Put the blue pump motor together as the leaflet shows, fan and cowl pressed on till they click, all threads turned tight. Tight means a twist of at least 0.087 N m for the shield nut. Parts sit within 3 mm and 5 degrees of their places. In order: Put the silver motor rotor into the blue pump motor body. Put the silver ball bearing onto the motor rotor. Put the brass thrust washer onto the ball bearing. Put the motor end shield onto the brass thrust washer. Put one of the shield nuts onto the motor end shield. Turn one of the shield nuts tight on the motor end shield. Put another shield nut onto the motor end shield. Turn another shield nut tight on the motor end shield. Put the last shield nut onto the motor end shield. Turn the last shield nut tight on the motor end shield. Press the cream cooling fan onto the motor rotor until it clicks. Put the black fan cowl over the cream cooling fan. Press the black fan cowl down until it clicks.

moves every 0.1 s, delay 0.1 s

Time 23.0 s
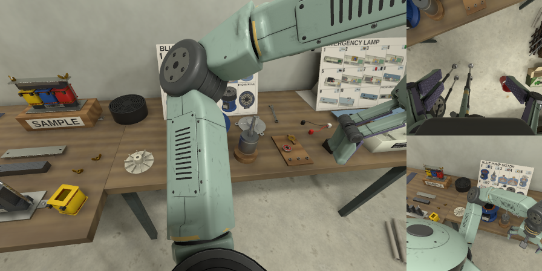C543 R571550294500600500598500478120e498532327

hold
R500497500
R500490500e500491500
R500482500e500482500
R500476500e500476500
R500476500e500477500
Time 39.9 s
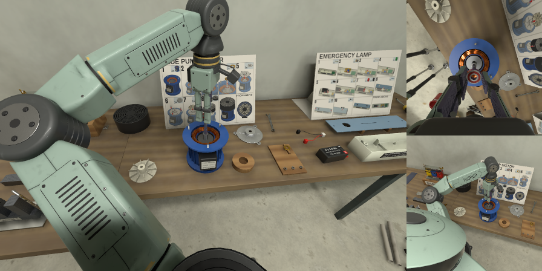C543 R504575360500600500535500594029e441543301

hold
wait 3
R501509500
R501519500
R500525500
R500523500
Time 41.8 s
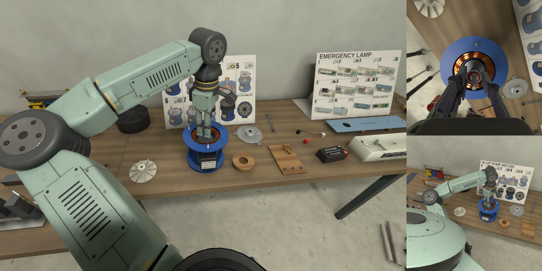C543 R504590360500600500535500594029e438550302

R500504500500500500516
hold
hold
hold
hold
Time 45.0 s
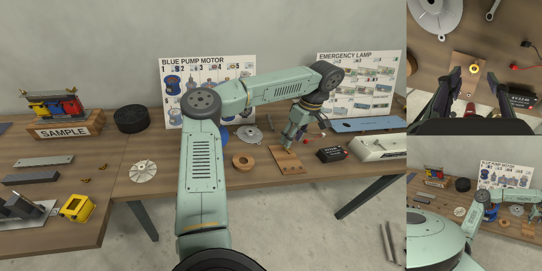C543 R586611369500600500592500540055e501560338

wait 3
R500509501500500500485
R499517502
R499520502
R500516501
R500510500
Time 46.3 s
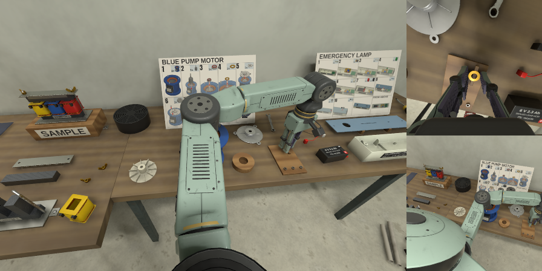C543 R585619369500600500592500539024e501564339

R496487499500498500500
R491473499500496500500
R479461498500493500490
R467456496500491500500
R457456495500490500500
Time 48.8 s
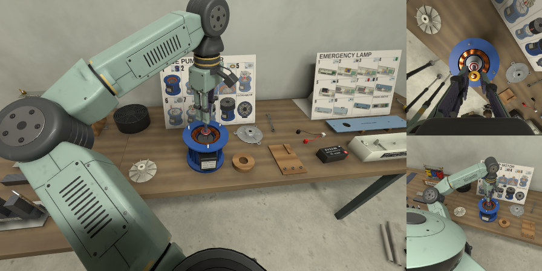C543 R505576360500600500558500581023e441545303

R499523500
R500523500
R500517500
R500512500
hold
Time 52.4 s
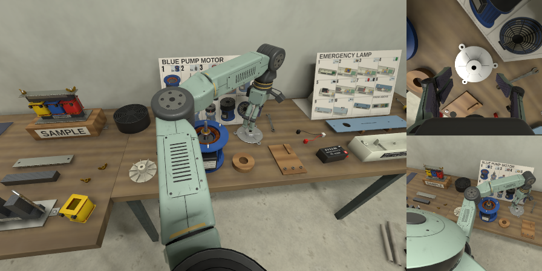C543 R554607393500600500558500581090e486558335

hold
hold
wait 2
R500511500500492500468
R499521500500485500500
R499526500500483500500
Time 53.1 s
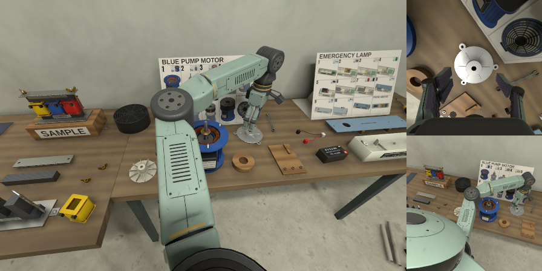C543 R554611393500600500549500587090e485560335

R499522500500485500500
R500518500
R500515500500497500500
R500509500
R500505500500500500460
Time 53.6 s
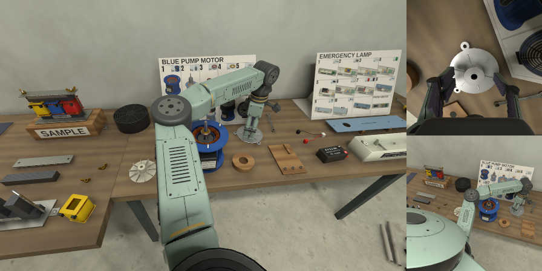C543 R553620393500600500537500593076e484563336

R500502500500500500462
hold
hold
hold
hold
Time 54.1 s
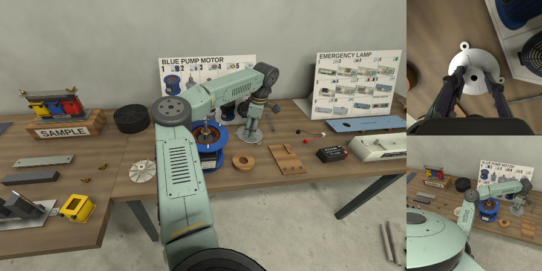C543 R553621393500600500537500593043e484564336

R499485499500502500500
R497470498500504500500
R491453494501505500500
R483444489500506500500
R475440484500507500500
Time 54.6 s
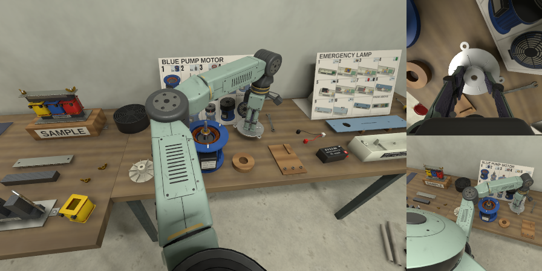C543 R551607391500600501542499591042e482559334

R470444479499507500500
R465448476499507500500
R462453474499507500500
R458458472500507500500
R455462470499507500500
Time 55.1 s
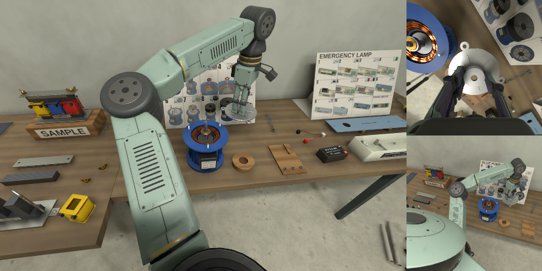C543 R534580379500600501553499585042e469545325

R452467468499507501500
R451474467499507501500
R452487467499507500500
R457501471499506500500
R473513482499504500500
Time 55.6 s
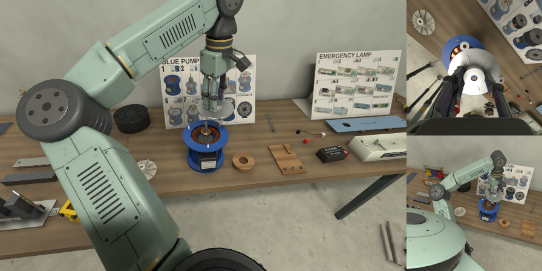C543 R510567363500600501563499577042e449541309

R488518493
R498513499
hold
hold
hold
R500511500e498496495
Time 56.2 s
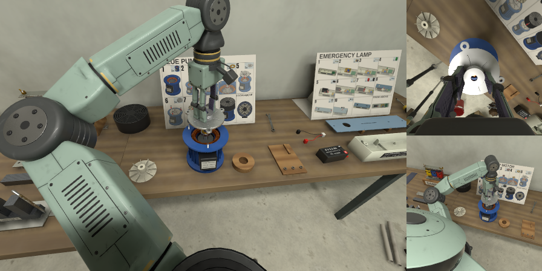C543 R505573360500600500565500576042e442546304

R500522500e495495490
R499529500e494501493
R499527500500501500500e494508498
R500522500
R500514500500500500500
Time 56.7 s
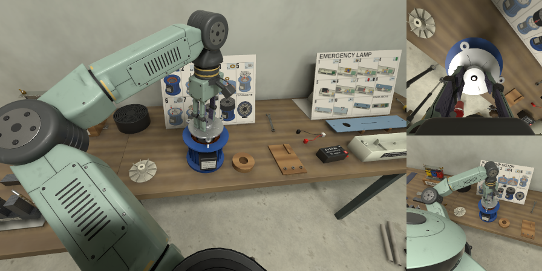C543 R504583360500600500566500575042e440546301

R500506500
hold
hold
hold
R500502500
R500506500
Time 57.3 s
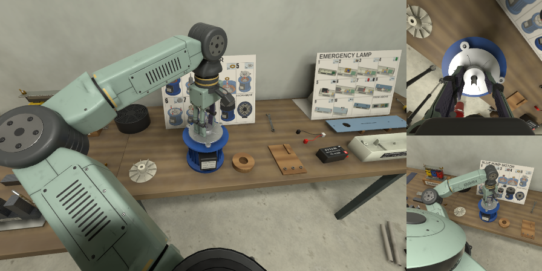C543 R504587360500600500566500575042e439548301

R500506500
R500504500500500500515
hold
hold
hold
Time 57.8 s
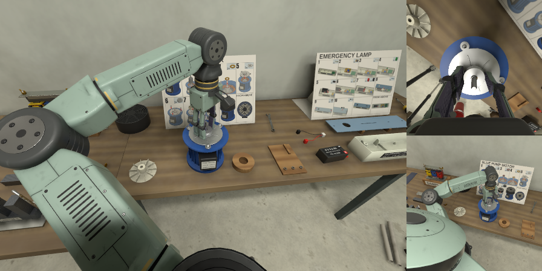C543 R504590360500600500566500575048e439549301

hold
hold
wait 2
R500487500
R501472500
R505459499500496500500
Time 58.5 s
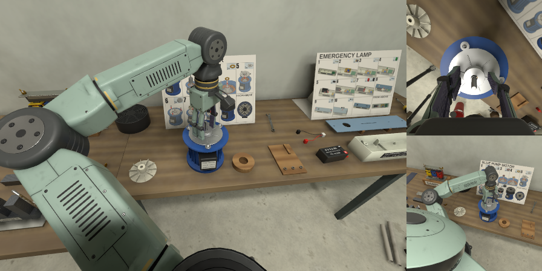C543 R504586360500600500566500575058e440547301

R512458498500491500500
R532470495500484500500
R551488492500478500497
R562504490500475500500e532487523
R563513490500475500500e532499528
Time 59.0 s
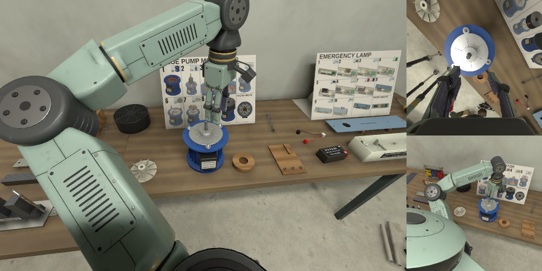C543 R520572357500600500544500590055e452535307

R562521490500475500500e533509533
R560524491500475500500e534509531
R559527491500475499500e536514531
R559528490500475499500e539511527
R559531490500475499500e542516527
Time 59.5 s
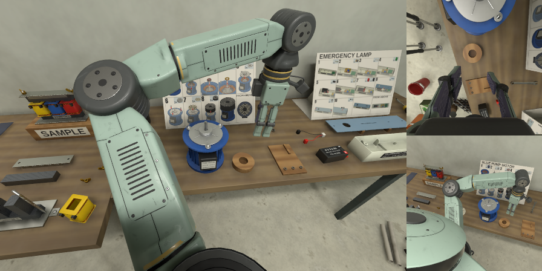C543 R548582353499600500505500600055e467539321

R556530491501475500500e541515523
R555533491501475499500e544512519
R554534492501475499500
R550536493500476499500
R544536494500479499500
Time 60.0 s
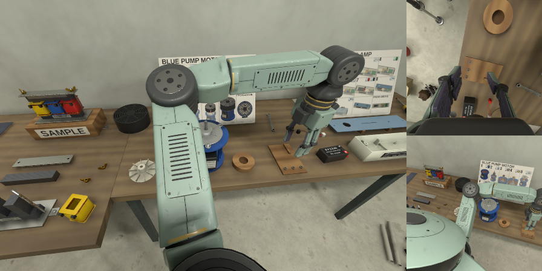C543 R578598348499600500461500592055e490544332

R527531496500486499500
R511523499501493499500
R501512500
hold
R500501501
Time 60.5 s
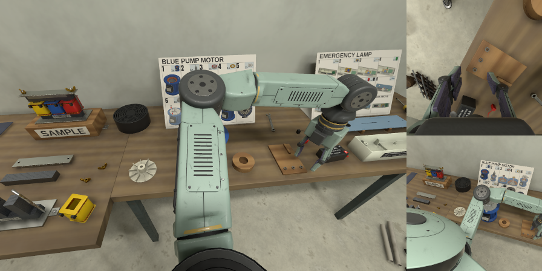C543 R591612346500600500442500581055e501548335

hold
hold
hold
hold
R499510501500500500465
R499520502
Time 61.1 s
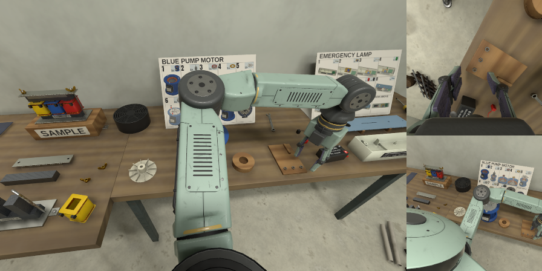C543 R591612347500600500442500581055e501548335

R499523502
R500517502
R500511500
R500505500500500500467
R500502500
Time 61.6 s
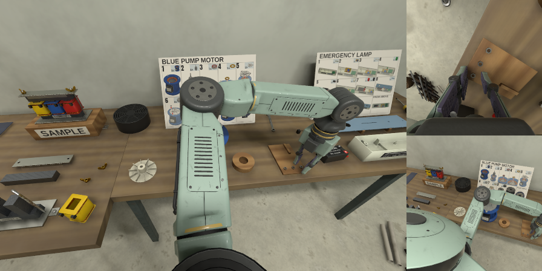C543 R591621347500600500442500581020e501553336

R500501501500501500500
hold
hold
hold
R496488501500489500500
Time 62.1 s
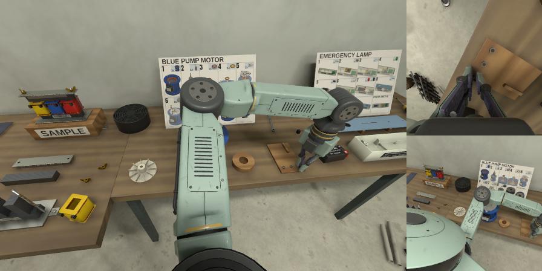C543 R590621347500600500442500582007e501553336

R489476503500477500500
R476466507500464500500e479490495
R465465510500454500500e468491493
R457467513499448500500e462496492
R454469514499447500500e462491488
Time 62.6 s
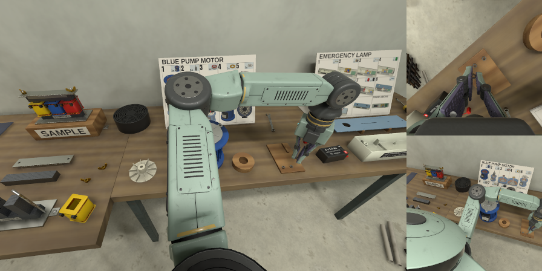C543 R582609350500600500411500546006e492548334

R453472514499448501500e462494487
R452473514500448501500e464495486
R452476515500448501500
R450477515500447500500e466485478
R450478515499447500500e468493480
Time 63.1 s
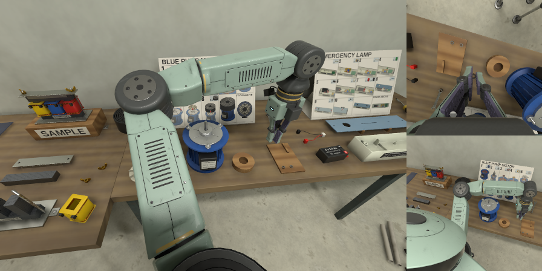C543 R557594357500600500411500455006e473544326

R449479515499447500500e470493479
R450481515499448501500e474487476
R449481515500448501500e477482473
R451487515500450501500
R453493514500453500500
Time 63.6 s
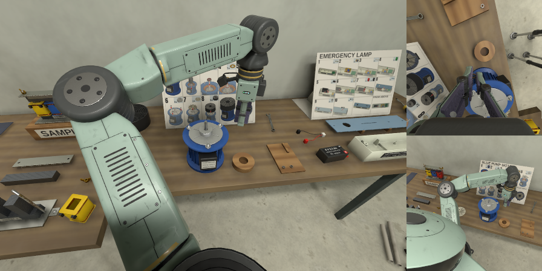C543 R528583365501600500493500400006e455536311

R468504510500469500500e486502490
R487512504500486500500e490516503
R499511501500496501500e496515507
R501505500
hold
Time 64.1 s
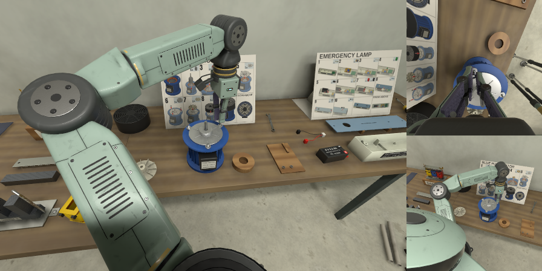C543 R517585369500600500531500405006e451539309

hold
R500506500
R500511500
R500511500
R500509500
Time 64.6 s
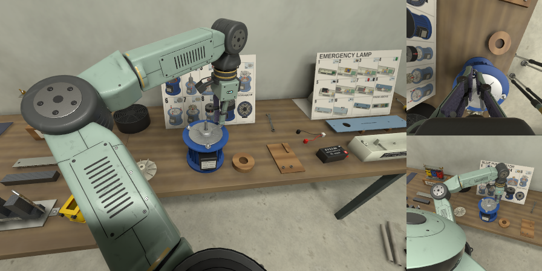C543 R517587369500600500531500405006e450540309

R500505500
hold
hold
R500501500500514500500
R500501500500530500500
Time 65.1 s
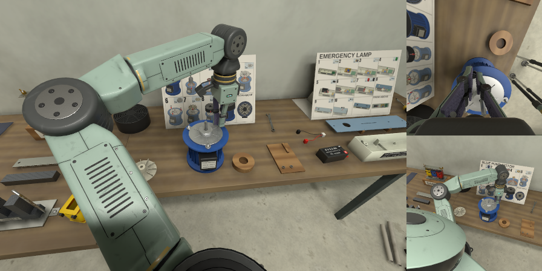C543 R517590369500600500529500404006e450542310

R500501500500545500500
R500501500500556500500
R500501500500561500500
R500501500500562500500
R500501501499562500500e500509504
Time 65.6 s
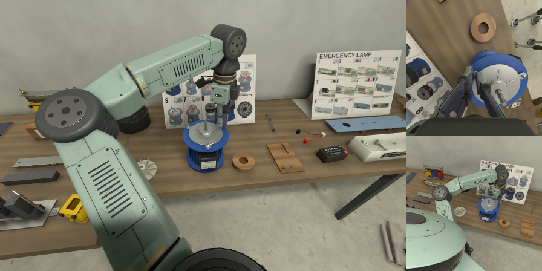C543 R517590369500600500443500418006e449550313

R500501501499562500500
R500501501500563500500e500500500
R501501501500563500500e500500500
R501501501500562500500e500499500
R501501501500562500500e500499500
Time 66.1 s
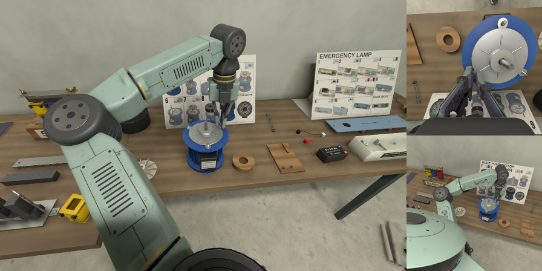C543 R517590369500600500400500505006e449550314

R501501501500563500500
R501501501499563500500e501500500
R501501500499562500500
R501501500500563500500e500498499
R501502500500562500500e500498500
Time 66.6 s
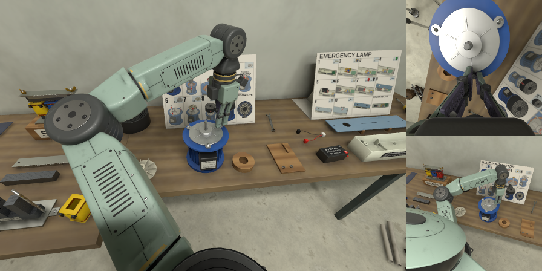C543 R517589369500600500461500592006e449551314

R501502500500562500500e500500500
R501501500500563500500e501499500
R501501500500562500500
R501501499500563500500e500500500
R501501499500562500500e500500500
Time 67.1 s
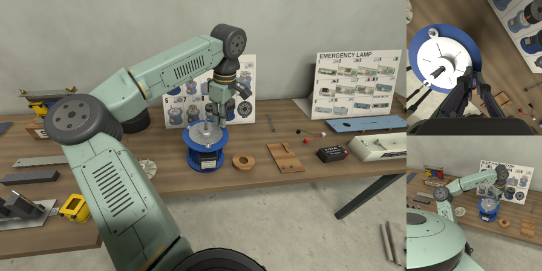C543 R517590369500600501566500575006e449551314

R501501499500562500500e500499500
R501501499500560500500e500499500
R501501499500541500500
R501501500500517500512
R501501500500486500500
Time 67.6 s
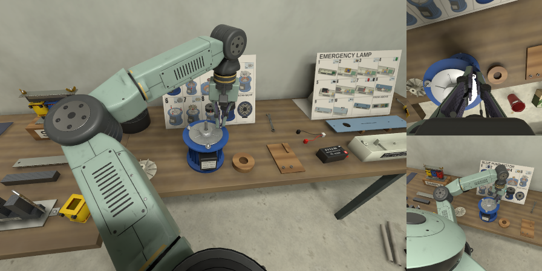C543 R517590369500600500598500482006e449551314

R501500500500461500500
R500500500500446500500e502482493
R499499501500440500500
R499499501500437500500
R499500501500438500500e501491496
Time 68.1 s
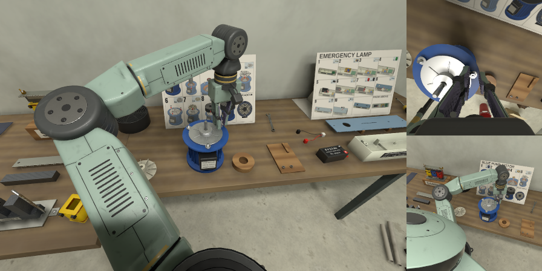C543 R518590369500600500582500558018e450543311

R499500501500438500500e500495497
R499500500500438499500e499502500
R499499500500438500500e499498498
R499500500500437500500e499502500
R500500500501439500500e499501500
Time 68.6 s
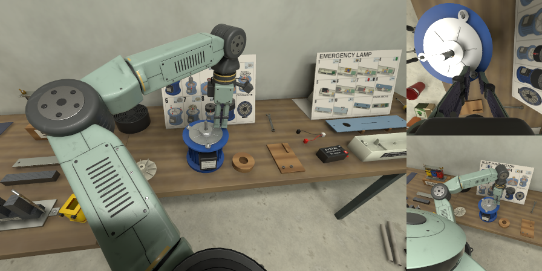C543 R517590369500600500494500600018e450542310

R500501499500437500500e498505501
R500499499500437500500e500498499
R500500499500438500500e499501500
R499500499500437500500e500498499
R500500500500439500500e499502500
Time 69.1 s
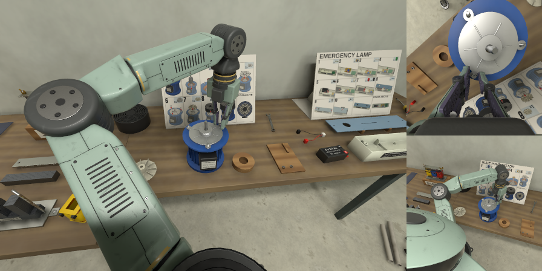C543 R517590369500600500407500538018e450542310

R500500500500437500500e500498499
R501500499500438500500e500500500
R500500499500438500500e500498499
R500501500500438500500e500502501
R500500500500437500500e500498499
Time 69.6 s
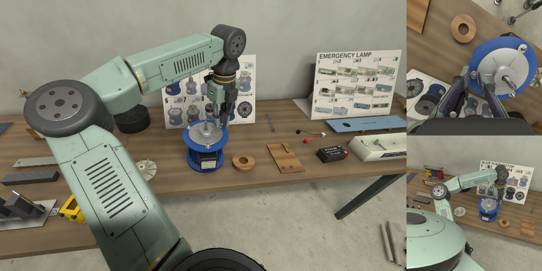C543 R517590369500600500425500434018e450542310

R501500500500438500500e500502501
R501500500500442500500
R501501500500449500482
R500500500500470500500
R500499500500496500500
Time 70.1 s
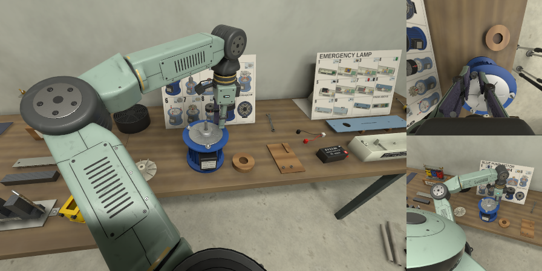C543 R517590369500600500520500402018e450540309

R499500500500526500500e497513505
R500500499500548500500
R500500500500559500500
R500500500500560500500
R500500500500559500500
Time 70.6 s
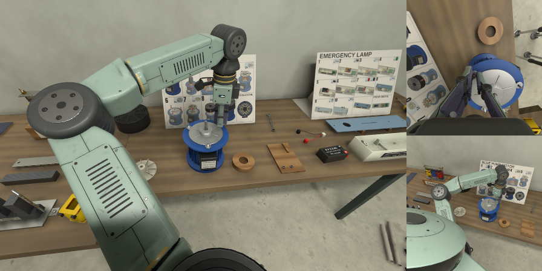C543 R517590369500600500473500404008e449544311

R500500500500559500500
R500500500500560500500e500508504
R500500500499560500500e500504502
R500500500500560500500
R501500501500560500500e500500500
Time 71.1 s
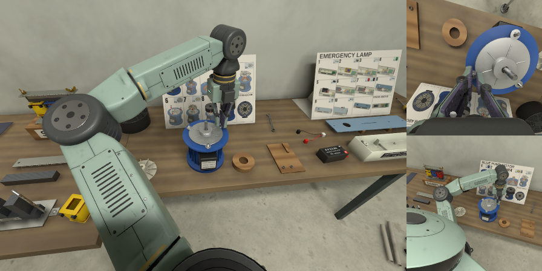C543 R517590369499600500403499477007e449550313

R501500501500560500500
R501500501499559500500e500495498
R501500500499560499500
R501500500500559499500e500502501
R501500500500560500500e500498499
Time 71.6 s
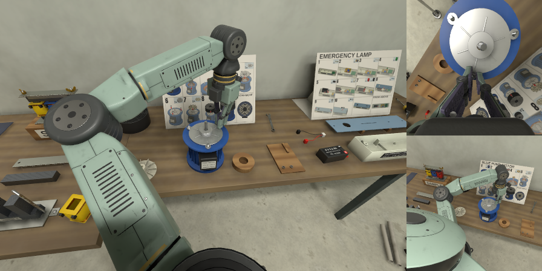C543 R517590369500600500433500575007e449551314

R501500500500559500500
R501500500500560500500e501499500
R501500500499559500500e501498500
R501500500499558500500e501498500
R501500499500560500500e501498500
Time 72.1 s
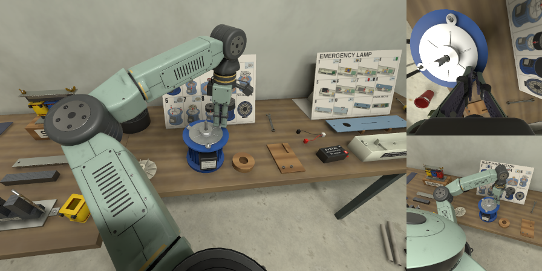C543 R517590369500600500534500594006e449551314

R501500499500559500500
R501500499500560500500e500499500
R501500499500559500500e500499500
R501500499500555500500
R500500499500538500500e501504502
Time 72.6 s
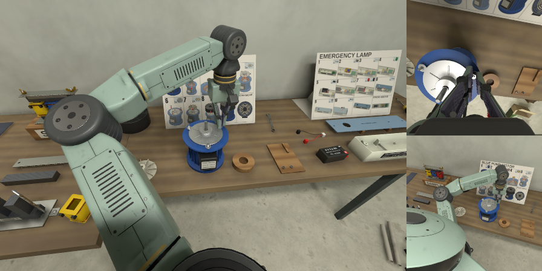C543 R517590369500600500599500515006e449551314

R500500499500519500500
Re501495499
hold
R501500500500500500500
hold
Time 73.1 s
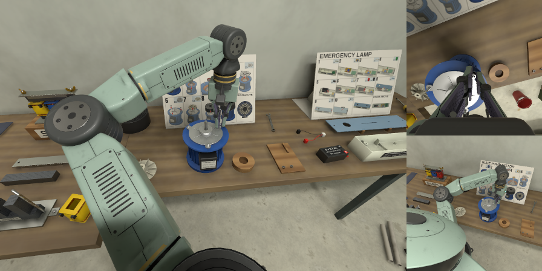C543 R517590369500600500598500480006e449551314

R500500500500497500511
R500499500500479500500
R500499500500459500500
R500499500500446500500
R500499501500440500500
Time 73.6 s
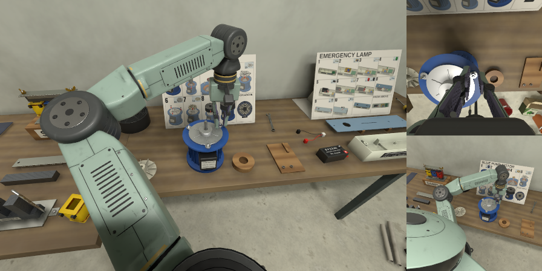C543 R517590369500600500598500518018e449548313

R499500501500438500500
R499500501500438500500e501490496
R499500500500437500500e500494497
R500500500500439500500e499501500
R499500500500437500500e500498498
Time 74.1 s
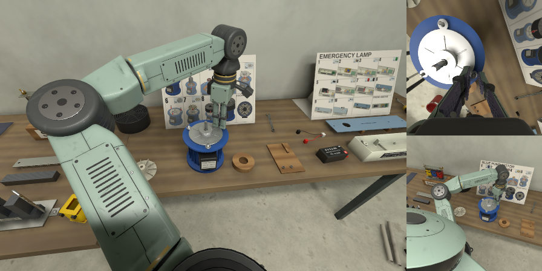C543 R517590369500600500527500596017e450542310

R499500500500438500500e499502500
R499500500500437500500e499498498
R500500500500437500500e499502501
R500500499500437500500e500497498
R500500499500438500500e499502500
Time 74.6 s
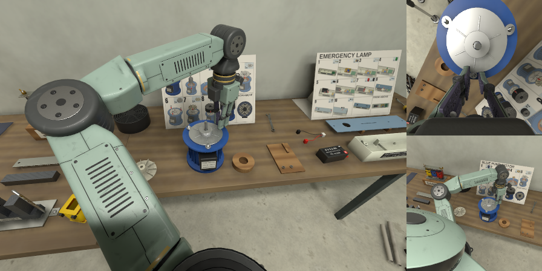C543 R517590369500600500426500567017e450542310

R499500499500437500500e500497498
R500500500500438500500e499502500
R500500499500437500500e500500500
R501501499500437500500e499504502
R500500499500437500500e500499500
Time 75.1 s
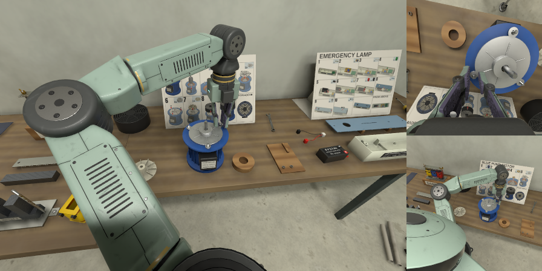C543 R517590369500600500412500452017e450542310

R501500500500437500500e500502501
R500500500500437500500e501498499
R501501500500439500500e500501501
R500500500500442500500
R501500500500450500482e503491497
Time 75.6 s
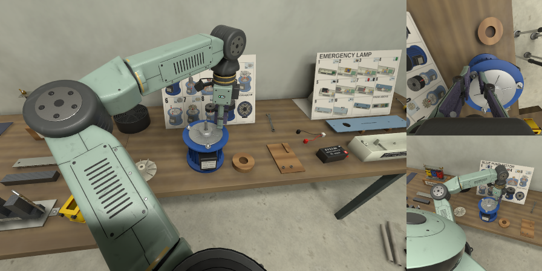C543 R517590369500600500503500400017e450542309

R500500500500470500500
R500500500500497500500
R499500500500526500500
R500500499500547500500
R500500500500558500500
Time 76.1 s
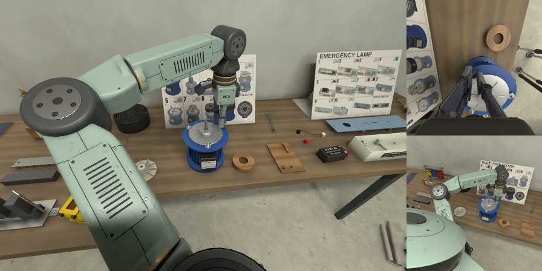C543 R517590369500600500505500400009e450541309

R500499500499560500500
R500499500500560500500
R500499500500559500500e499521509
R500500500500560500500e499508503
R500500500500560500500
